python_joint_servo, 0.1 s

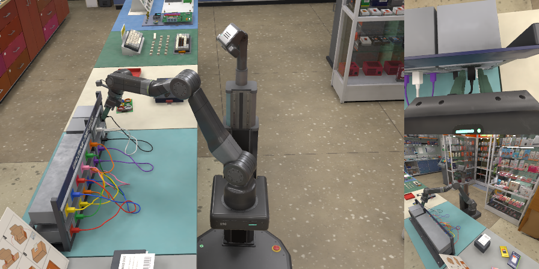R joints 111 41 49 14 64 -29, -209 -655 154, 4 -50 -87, -100 -8 0, 25. Torso joints 315. Base. Camera 1596 -13 1228, -83 -8 -54, -8 100 -3
arm.servo_j([1.938, 0.716, 0.848, 0.243, 1.110, -0.504])
arm.gripper.move(0.025)
torso.move(0.315)
base.move(0.000, 0.000, 0.000)

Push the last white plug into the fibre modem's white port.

arm.gripper.move(0.000)
